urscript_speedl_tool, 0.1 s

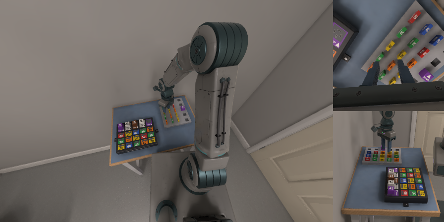R 0 614 464, 0 100 1, 53 0 85, 39. Camera 710, 0 81 59, 100 0 0

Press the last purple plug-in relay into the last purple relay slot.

speedl(in_tool([-0.113, 0.238, 0.005, 0.01, 0.01, 1.24]), a=5)
rq_move(165)
